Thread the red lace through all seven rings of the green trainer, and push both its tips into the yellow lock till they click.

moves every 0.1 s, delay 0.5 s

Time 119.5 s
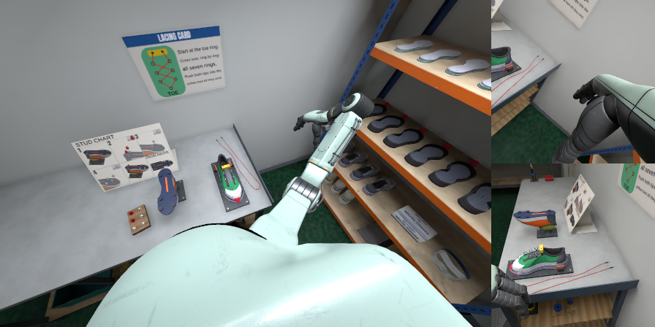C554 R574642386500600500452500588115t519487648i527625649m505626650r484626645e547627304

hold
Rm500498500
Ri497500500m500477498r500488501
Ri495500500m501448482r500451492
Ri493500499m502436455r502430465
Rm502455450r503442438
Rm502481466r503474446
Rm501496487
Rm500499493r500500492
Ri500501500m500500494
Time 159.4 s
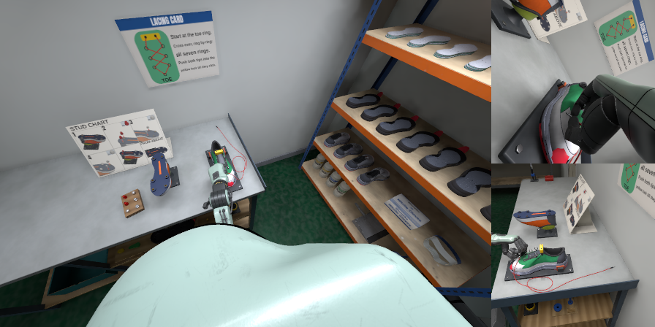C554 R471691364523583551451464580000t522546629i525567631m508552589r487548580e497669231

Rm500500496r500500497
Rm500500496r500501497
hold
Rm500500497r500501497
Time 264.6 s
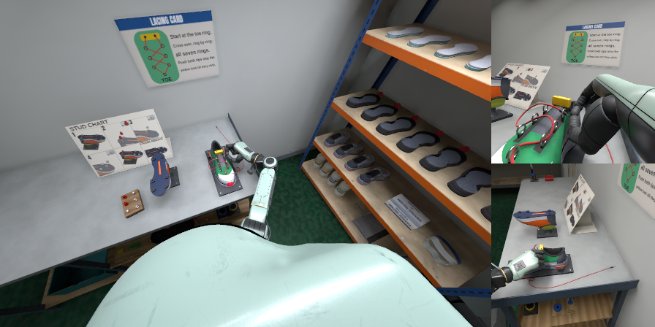C554 R476683391428566520462438569000t522548628i525563630m508555575r486552568e507660279

hold
hold
hold
hold
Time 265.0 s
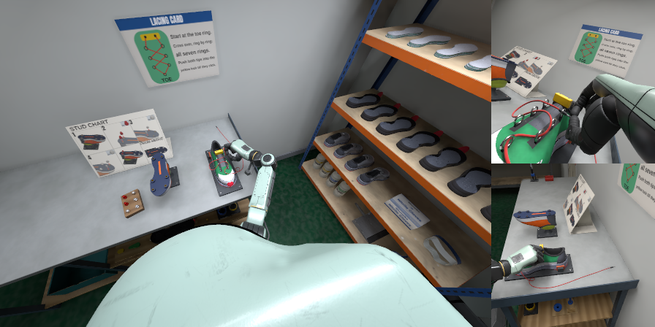C554 R477682391443577529449439561000t522547628i525562629m508555574r486552566e505661277

Rt501504498i501496498
Rt500500501i500499500
Rt500499500i500501500
hold
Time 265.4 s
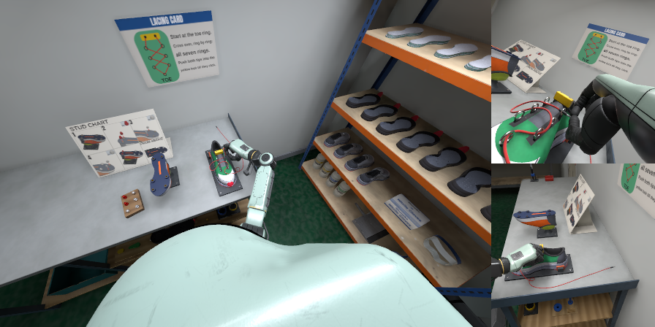C554 R477682392445578530447440560000t522547628i525562629m508555575r486552566e505661277

Rt500498500i500502500
Rt500495500i499507500m500499506r500498505
Rt501494500i499508501m500499507r500499507
Rm500500507r501497509
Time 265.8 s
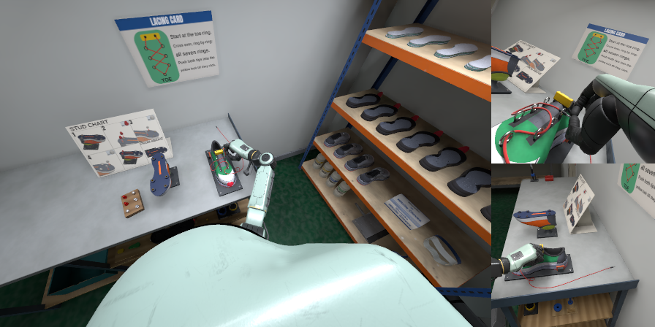C554 R477681392445578530447440560000t522547628i525562630m508555575r486552566e505661277

Ri499503501m500501505r501498508
Rm500500503
Rm500500503r500500503
hold
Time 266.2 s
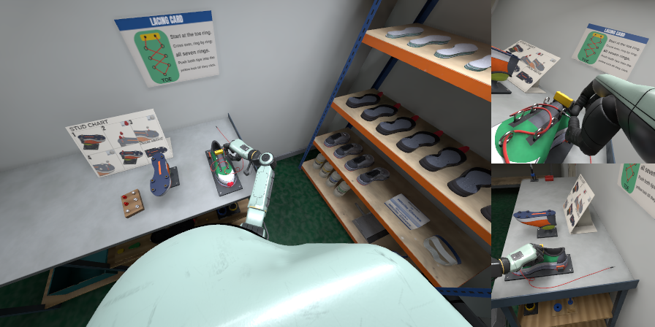C554 R477681392445578530447440560000t522544628i525567629m508554579r486551569e505661277

Rm500500502r500500501
Rm500500502
R503495498
R508488495500501500500m500499502
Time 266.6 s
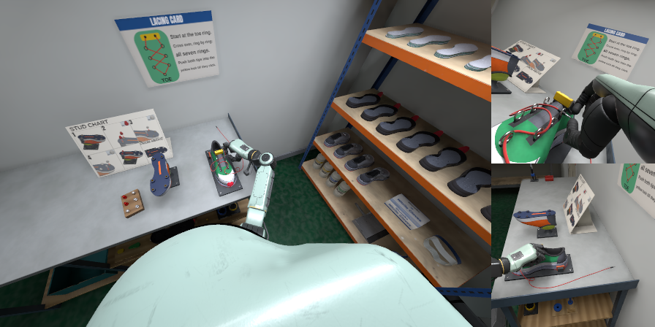C554 R477681392445578530447440560004t522540628i524572631m508554585r487549578e505661277

R510486495499504500500
R507490497498510501500
R504494499498514501500
R503495500497515501500
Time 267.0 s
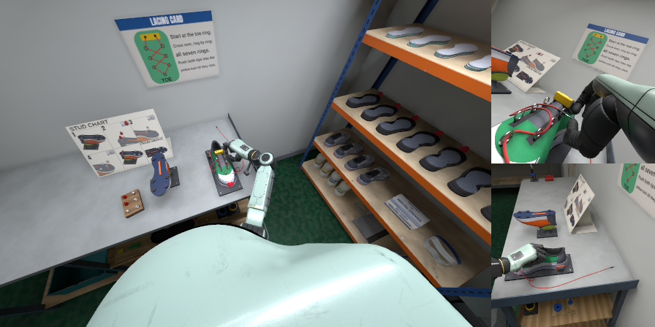C554 R477681392445578530447440560004t522540628i524572631m508554588r487549579e505661277

R503495501497515502500
R502495501498514501500
R502496501498512501500
R501497500499509501500
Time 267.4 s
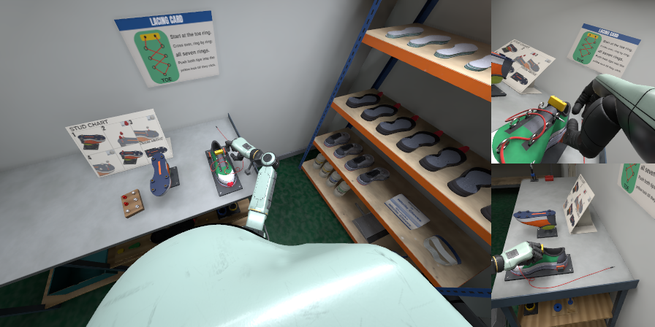C554 R480676390448578534455441566003t522540628i524572631m508553589r487549579e504664271

R501498500500506500500
R500500500
hold
hold
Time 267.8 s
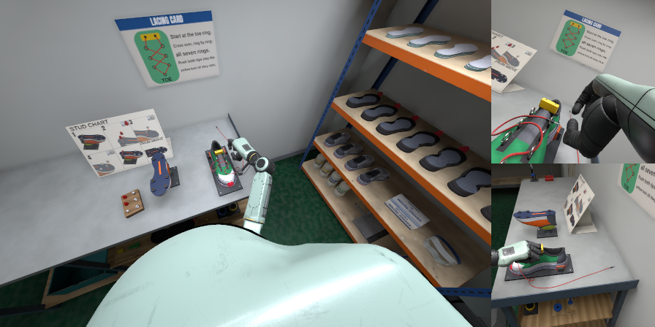C554 R482674391455579541471443577003t522540628i524572631m508553589r487549579e501666264

hold
R498501499495499499500
R496502499490499497500
R494503500485498495500
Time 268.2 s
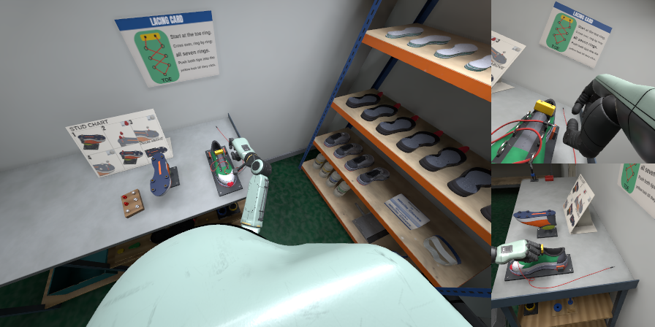C554 R483674391457579544477443579003t522540628i524572631m508553589r487549579e500666262

R493505499481497494500
R492504499479498494500
R493505499480498493500
R493506500484498494500
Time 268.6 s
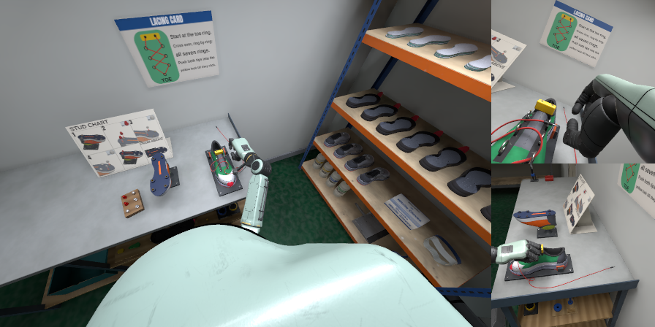C554 R482674391458582540476448582003t522540628i524572631m508553589r487549580e500666265

R493508500488498496500
R494511499493499498500
R496511499
hold
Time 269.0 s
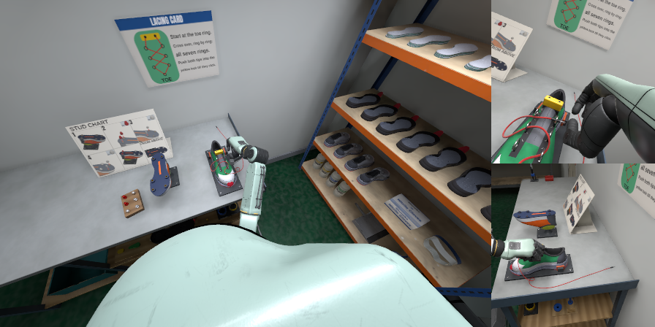C554 R479677389465592514470475592003t522540628i524572631m508553589r487549580e501662277

R500502499
R500500499
hold
hold
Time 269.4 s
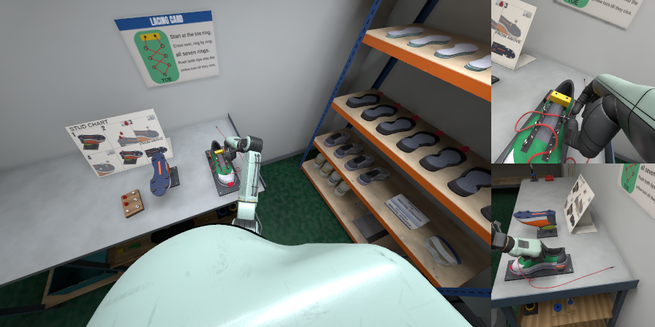C554 R477681388469595499467491594003t522540628i524572631m508553589r487549580e500660281

hold
Rt500503501i501497500
Rt500505501i501495500
Ri501495500
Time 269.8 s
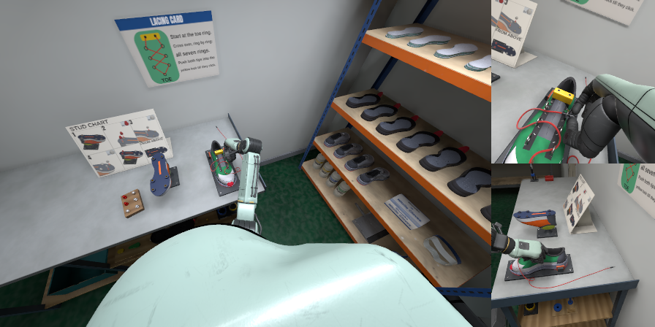C554 R476682388469595499467491594003t522540628i524572631m508553589r487549580e500660281

Rt500504500i500495500
Rt500504500i500495500
Rt500504500
Rt500504500
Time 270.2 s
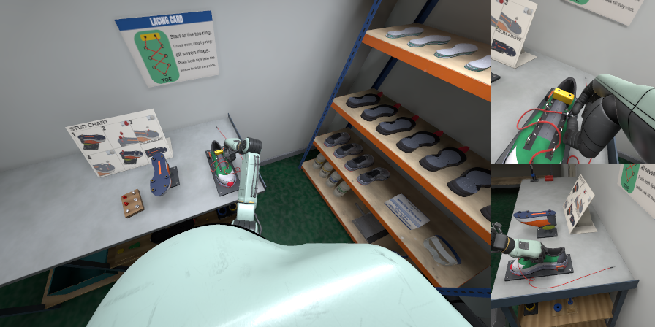C554 R476682388469595499467491594001t522542629i524570631m508553589r487549580e500660281

Rt501506496i502493496m500500499r500500499
Rt502513491i503486491m500500496r500500496
Rt503520486i504480485
Rt503519487m500500496r500500496
